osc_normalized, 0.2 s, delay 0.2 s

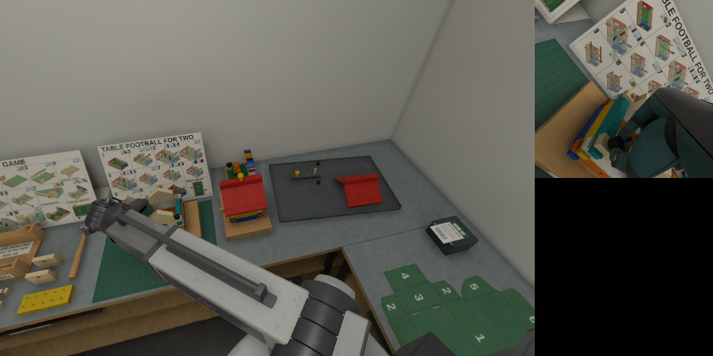R 688 188 156, -11 -24 -97, 94 -34 -2, 0, tips 15 35 122, 16 62 122, 7 33 71, -8 29 65, -17 31 57. Base. Head -36 46. Camera 19 125 912, 56 -40 -72, -58 -81 0

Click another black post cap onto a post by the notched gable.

[-0.005, -0.003, -0.011, 0.000, 0.000, 0.000, 1.00, 0.000, 0.000, 0.000, 0.000, 0.000, 0.000, 0.000, 0.000, 0.000, 0.000, 0.000, 0.000, 0.000, 0.000, 0.000, 0.000, 0.000, 0.000, 0.000, 0.000]
